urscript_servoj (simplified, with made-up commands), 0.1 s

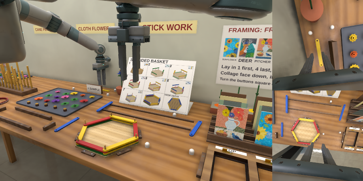R joints 79 48 -80 140 86 -96 69, 405 -197 282, 0 0 -100, 39 -92 0, 36. L joints 79 48 -115 64 98 -57 -52, 658 500 47, 0 0 -100, -92 -39 0, 36. Torso joints 805. Base. Camera 50 -682 440, 59 74 -32, 78 -62 -1
right: servoj([1.3781, 0.8313, -1.4043, 2.4488, 1.5007, -1.6818, 1.2018])
right: rq_move(184)
left: servoj([1.3775, 0.8423, -2.0045, 1.1119, 1.7159, -0.9933, -0.9111])
left: rq_move(184)
set_torso([0.805])
set_base([0.000, 0.000, 0.0000])

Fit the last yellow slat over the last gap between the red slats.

left: servoj([1.3729, 0.8479, -2.0073, 1.1252, 1.7098, -0.9850, -0.8931])
left: rq_move(202)
set_base([0.000, 0.000, 0.0002])
